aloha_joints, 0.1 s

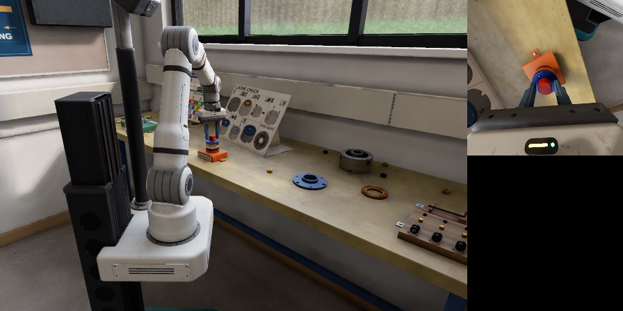R joints -79 16 105 0 59 144, 150 472 959, 0 0 -100, -91 -42 0, 37. Torso joints 397. Base. Camera 244 -782 1357, 0 93 -36, 100 0 1
[-1.382, 0.273, 1.841, 0.001, 1.030, 2.514, 0.34, 0.397, 0.000, 0.000, 0.000]

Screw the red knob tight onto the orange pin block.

[-1.383, 0.273, 1.841, -0.001, 1.030, 2.027, 0.34, 0.397, 0.000, 0.000, 0.000]
